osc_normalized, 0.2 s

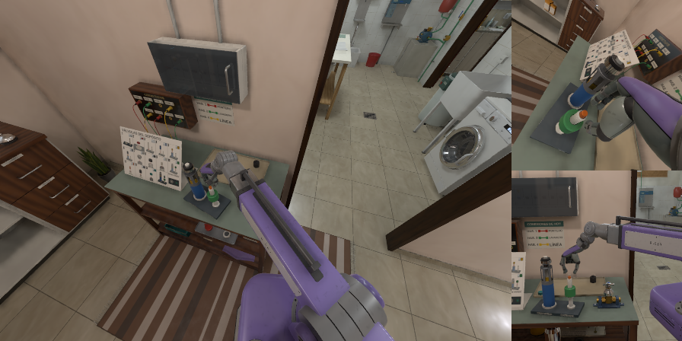R 511 421 210, 0 2 -100, 51 86 2, 31, tips 15 25 122, 24 71 123, 6 71 123, -9 31 79, -18 32 70. Base. Head 4 49. Camera 33 178 864, 65 4 -76, 7 -100 0

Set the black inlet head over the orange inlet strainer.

[0.213, -0.074, -0.017, 0.080, -0.120, -0.059, -0.07, 0.000, -0.045, 0.000, 0.000, 0.042, 0.000, 0.000, 0.042, 0.000, 0.000, 0.000, 0.000, 0.000, 0.000, 0.000, 0.000, 0.000, 0.000, 0.000, 0.000]
